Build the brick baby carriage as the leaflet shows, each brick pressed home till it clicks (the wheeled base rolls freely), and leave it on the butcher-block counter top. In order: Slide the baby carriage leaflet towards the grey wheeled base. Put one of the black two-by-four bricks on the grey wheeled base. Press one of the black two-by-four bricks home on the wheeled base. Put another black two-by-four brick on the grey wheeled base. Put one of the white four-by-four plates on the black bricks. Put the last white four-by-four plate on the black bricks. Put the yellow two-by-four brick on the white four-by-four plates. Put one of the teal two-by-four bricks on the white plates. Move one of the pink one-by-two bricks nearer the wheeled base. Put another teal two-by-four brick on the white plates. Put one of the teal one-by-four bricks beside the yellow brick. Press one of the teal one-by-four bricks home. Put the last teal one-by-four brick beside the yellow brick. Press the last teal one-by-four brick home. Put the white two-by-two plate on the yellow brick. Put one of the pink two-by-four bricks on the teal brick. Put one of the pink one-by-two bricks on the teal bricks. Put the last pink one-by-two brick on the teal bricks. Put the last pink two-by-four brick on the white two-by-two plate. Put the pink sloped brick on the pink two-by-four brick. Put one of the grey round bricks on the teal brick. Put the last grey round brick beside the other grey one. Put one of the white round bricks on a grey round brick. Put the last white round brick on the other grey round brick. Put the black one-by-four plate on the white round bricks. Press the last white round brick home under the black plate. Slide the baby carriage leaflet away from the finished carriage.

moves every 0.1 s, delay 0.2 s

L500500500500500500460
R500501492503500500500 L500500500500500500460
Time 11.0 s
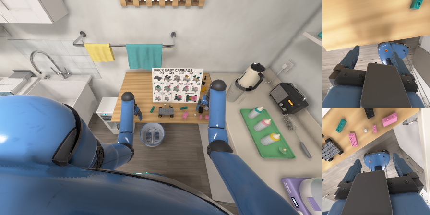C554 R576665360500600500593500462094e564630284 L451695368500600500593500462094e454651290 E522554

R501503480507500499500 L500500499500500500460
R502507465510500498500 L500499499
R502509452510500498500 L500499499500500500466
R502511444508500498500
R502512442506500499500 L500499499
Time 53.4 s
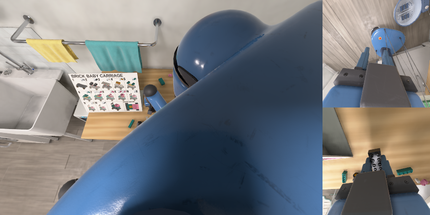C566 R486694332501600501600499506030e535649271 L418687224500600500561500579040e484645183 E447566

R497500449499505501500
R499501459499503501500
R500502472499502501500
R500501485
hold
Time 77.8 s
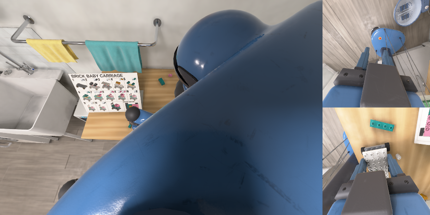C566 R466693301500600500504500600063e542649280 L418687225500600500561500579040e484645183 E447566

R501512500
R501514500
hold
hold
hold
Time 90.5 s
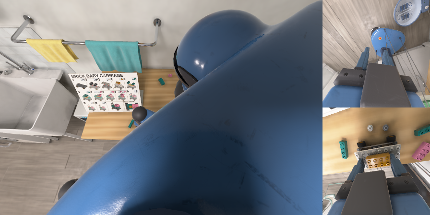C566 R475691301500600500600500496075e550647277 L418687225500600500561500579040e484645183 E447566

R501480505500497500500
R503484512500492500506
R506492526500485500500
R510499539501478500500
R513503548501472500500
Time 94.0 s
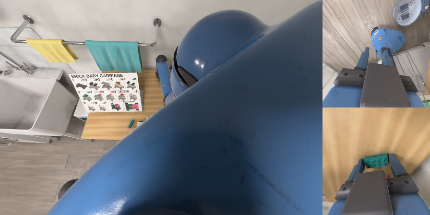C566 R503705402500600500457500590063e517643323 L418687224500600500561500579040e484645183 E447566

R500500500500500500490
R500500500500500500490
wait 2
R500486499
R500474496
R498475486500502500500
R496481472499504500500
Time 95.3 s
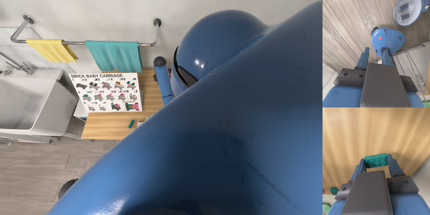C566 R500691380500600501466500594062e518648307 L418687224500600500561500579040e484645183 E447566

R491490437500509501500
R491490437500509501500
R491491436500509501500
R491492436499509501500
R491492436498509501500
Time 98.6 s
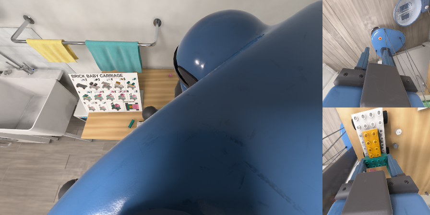C566 R487690300500600500505500600062e561642270 L418687225500600500561500579040e484645183 E447566

R501514500
R501512500
hold
hold
R502506500
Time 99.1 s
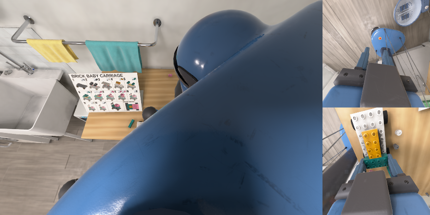C566 R487691301500600501505499600063e561641271 L418687225500600500561500579040e484645184 E447566

R502501500499500500514
R501500500499500500513
hold
hold
hold
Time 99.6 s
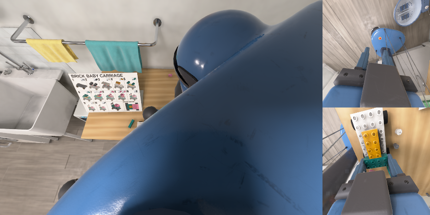C566 R488691300500600500505500600062e561641269 L418687224500600500561500579040e484645183 E447566

hold
R500498500
R500490500
R500482501
R500481507500501500500
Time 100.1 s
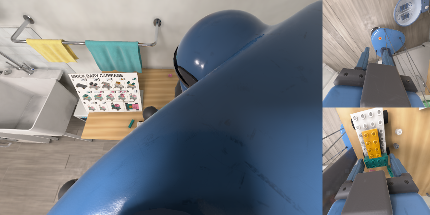C566 R488690300500600500505500600075e561641269 L418687224500600500561500579040e484645183 E447566

R500484515500504499474
R499491529500508499500
R499498544501512500500
R501502556501515501500
R504503562501518501500
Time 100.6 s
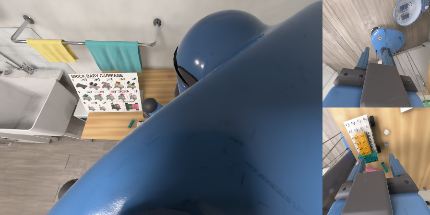C566 R487682310500600500514500599064e553644267 L418687225500600500561500579040e484645183 E447566

R508504564502519500500
R512504563502520500500
R515505562501521500500
R518505561501521499500
R521506560500521498500
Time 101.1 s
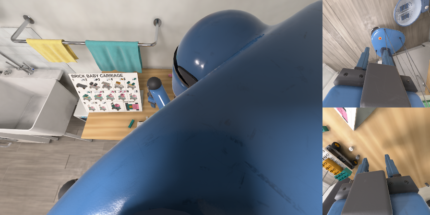C566 R492684343498600501547500588049e530650273 L418687224500600500561500579040e484645183 E447566

R523507559499521499500
R524507558499521499500
R525507559500521499500
R525508558501520499500
R524508558501519500500
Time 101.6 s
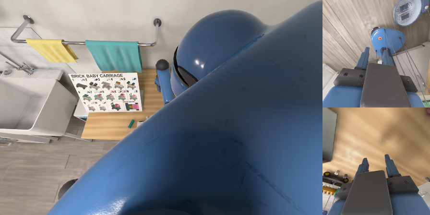C566 R505688376500600499578501563049e520650298 L418687224500600500561500579040e484645183 E447566

R523508559501518500500
R522508558501518499500
R519507552501516499500
R515507544501512500500
R509510530501508500500
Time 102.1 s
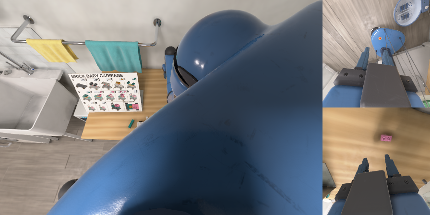C566 R519692407500600499595500532049e521642326 L418687224500600500561500579040e484645183 E447566

R504512515501504500500
R501508505501502500500
hold
hold
R499500500
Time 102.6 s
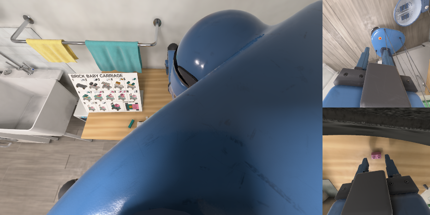C566 R523697418499600499598501521049e523634339 L418687224500600500561500579040e484645183 E447566

hold
hold
R500504500500505500500
R500508500500510500500
R500511499500508500500
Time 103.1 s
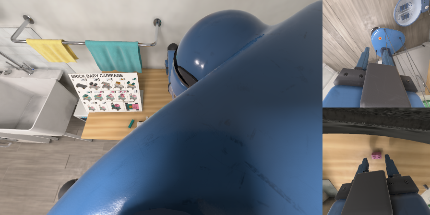C566 R523697418500600500598500520049e523634339 L418687224500600500561500579040e484645183 E447566

R500513500
R500515500
R500514500500500500460
R500509500500500500460
R500503500501500500460
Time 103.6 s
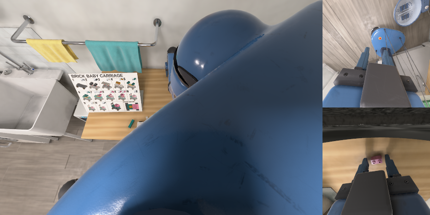C566 R523705418500600500599500511049e523633340 L418687224500600500561500579040e484645183 E447566

hold
hold
R500499499500500500464
hold
R500500500
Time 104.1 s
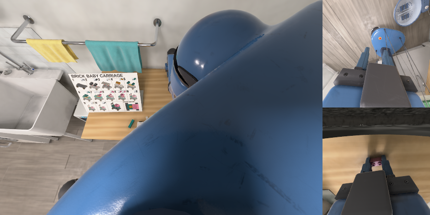C566 R523706419500600500599500511031e523633340 L418687224500600500561500579040e484645183 E447566

hold
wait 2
R499486499
R498475498500499500500
R491477489499498500500
R483485479499497500500
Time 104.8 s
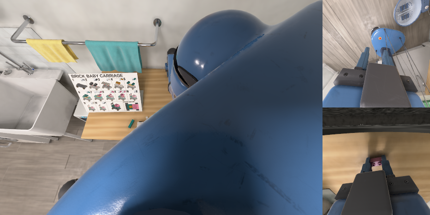C566 R522704418500600501599500511031e523634339 L418687224500600500561500579040e484645183 E447566

R473491467500495499500
R465495458500494500500
R461498452499493500500
R459500450499492500500
R459502450499493500500
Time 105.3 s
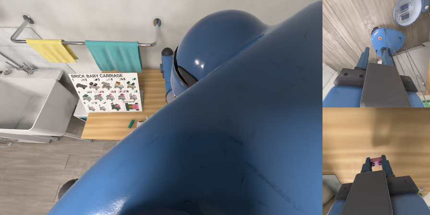C566 R511696405500600501598500518031e519642325 L418687224500600500561500579040e484645183 E447566

R460503451499493501500
R463505454499493501500
R467506459500494500500
R475505470500495500500
R483504480499497501500
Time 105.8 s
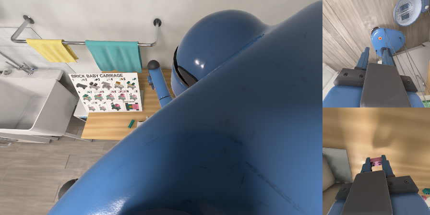C566 R489697379500600500595500532031e516649304 L418687224500600500561500579040e484645183 E447566

R491502490
hold
hold
hold
hold
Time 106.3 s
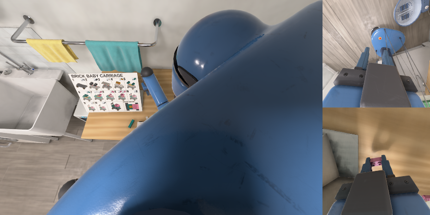C566 R480698369500600500593500536031e516650299 L418687224500600500561500579040e484645183 E447566

B498501495
B495504485
B492508473
B488510463
B485513454
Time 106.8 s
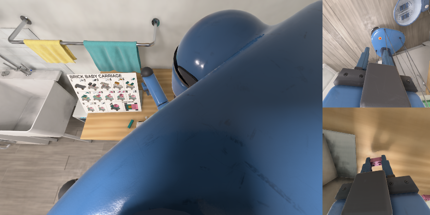C566 R481698369500600500593500536031e517650298 L418687224500600500561500579040e485645183 E447566

B483516446
B481518438
B479519432
B478521428
B478522425
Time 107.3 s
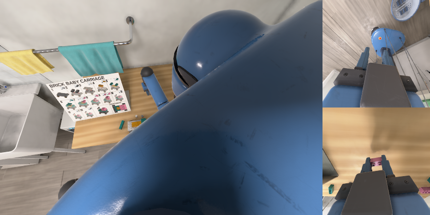C566 R480698369500600500593500536031e518650297 L418687224500600500561500579040e483645182 E447566

B477522423
B477522423
B477522425
B478520429
B480519434
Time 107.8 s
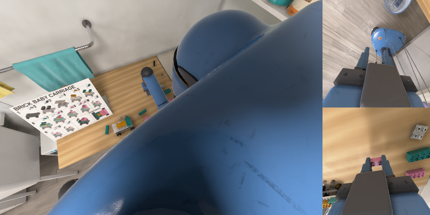C566 R480698369500600500593500536031e516650299 L418687224500600500561500579040e484645183 E447566

B482517440
B484515448
B487512457
B490509466
B493506476
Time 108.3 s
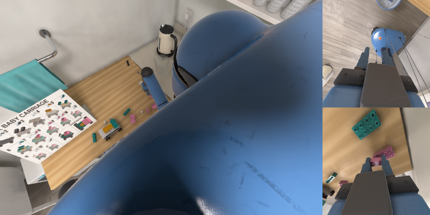C566 R480698369500600500593500536031e516650299 L418687225500600500561500579040e484645184 E447566

B496503488
hold
hold
hold
hold
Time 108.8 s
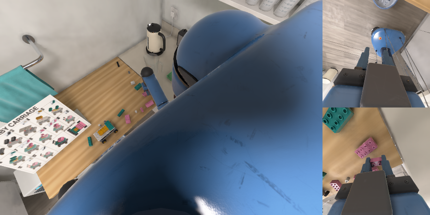C566 R480698369500600500593500536031e516650299 L418687225500600500561500579040e484645183 E447566

hold
hold
E508499
E531495
E563490
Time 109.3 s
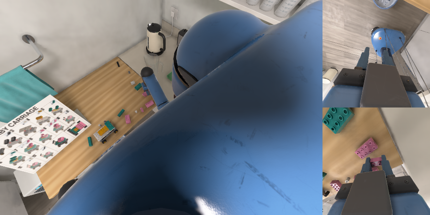C566 R481698369500600500593500536031e516650299 L418687225500600500561500579040e484645183 E447566

E595485
E615482
E619481
E605484
E576488
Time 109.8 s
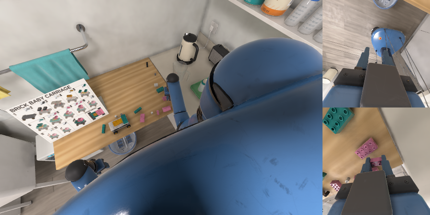C563 R529699367500600500600500502031e538651288 L419688253500600500585500553040e467646191 E467563

hold
hold
hold
hold
hold
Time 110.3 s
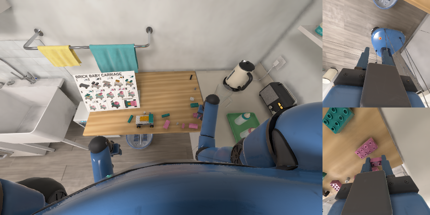C559 R577700345500600500593500463031e555652268 L433689281500600500599500517040e453647206 E490559

hold
hold
R488498507500497500500
R474495516500494500500
R461494524500492500500
R452494530500490500500
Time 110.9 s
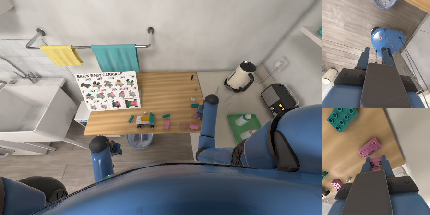C559 R572699348500600500594500467031e555651271 L433689282500600500599500516040e453647206 E490559

R448495532500488500500
R446496533500488501500
R446498533501488501500
R447500532501488501500
R453502528500490501500
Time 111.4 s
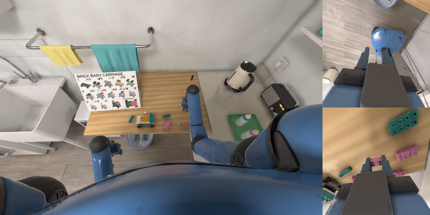C559 R547697363500600499599500485031e551648283 L433689282500600500599500516040e453647206 E490559

R461504524500492501500
R474511516501494501500
R486519509501497500500
R495522503
R500519501
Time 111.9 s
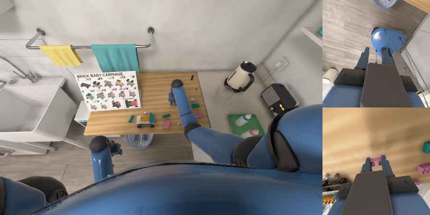C559 R527701376500600500600500501031e543641297 L433689282500600500599500516040e453647206 E490559

R501511500
hold
R500500499500499500500
hold
hold
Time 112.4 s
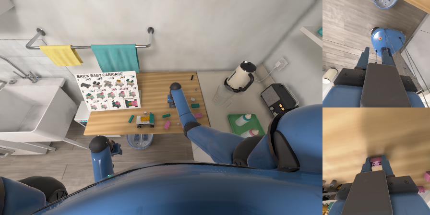C559 R526708377500600500600500502031e542640299 L433689282500600500599500516040e453647206 E490559

hold
R500500500500500500514
hold
hold
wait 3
R501493500
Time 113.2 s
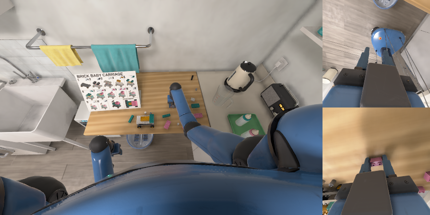C559 R526708377500600500600500502043e542641299 L433689282500600500599500516040e453647206 E490559

R501481500
R503476500500500500536
R508479500
R520485500500498500500
R534490500500497500500
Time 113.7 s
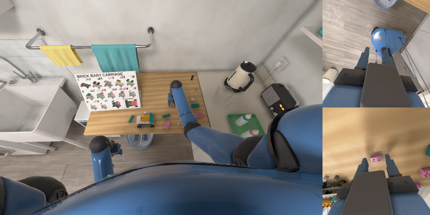C559 R527701377500600500600500502059e542641298 L433689282500600500599500516040e453647206 E490559

R545493500499496500500
R552495500499495500500
R555497501500495500500
R555498501500495500500
R549500500500495499500
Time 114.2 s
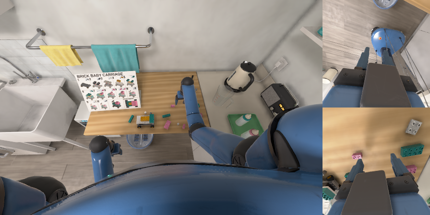C559 R549696377499600500600501510081e552642297 L433689282500600500599500516040e453647206 E490559

R542501500500496499500
R530504500500497499500
R517509500
R508510500
hold
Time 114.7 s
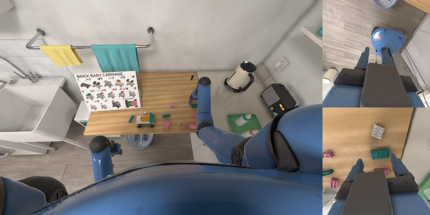C559 R571696377500600500599500517081e558641298 L433689282500600500599500516040e453647206 E490559

hold
hold
hold
R500500500
hold
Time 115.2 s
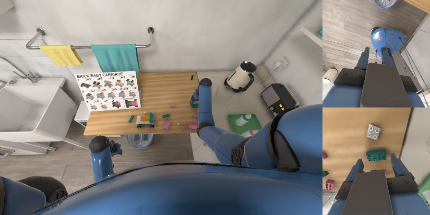C559 R573699377500600500599500517081e559641298 L433689282500600500599500516040e453647206 E490559

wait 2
R500503500500505500500
R501507499500509500500
R501509499500506500500
R500510499
R500512500
R500513500500500500460
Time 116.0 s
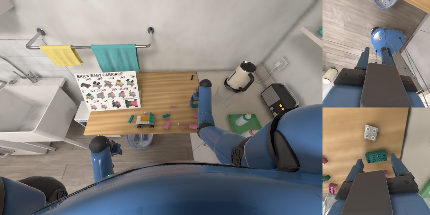C559 R573702376500600500600500509081e559641298 L433689282500600500599500516040e453647206 E490559

R500508500500500500460
R500503500500500500460
hold
hold
R500500500500500500460
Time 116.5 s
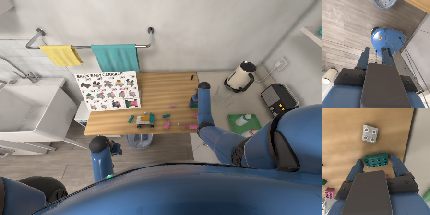C559 R573707376500600500600500509074e559641298 L433689282500600500599500516040e453647206 E490559

R500500500500500500490
R500500500500500500490
R500500500500500500490
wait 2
R499486499
R497473499500499500500
R486474495500495500500
R473481490500490500500
